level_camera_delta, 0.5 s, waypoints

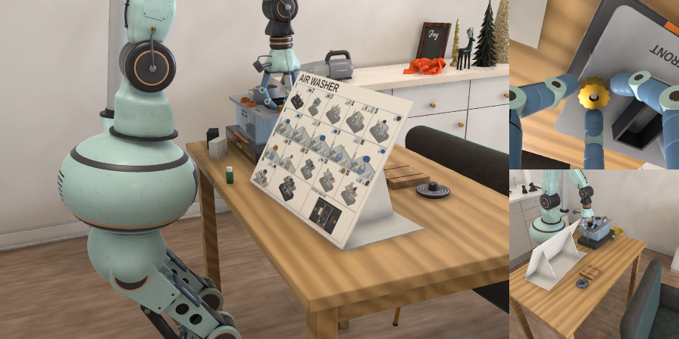R 62 333 1441, 1 100 0, -29 0 96, 33, tips 0 -25 146, 22 13 146, -21 12 147. Base. Camera 496, -1 34 94, 100 4 0

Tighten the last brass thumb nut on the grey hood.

R500500500500505500491t500504500i497498500m505497499
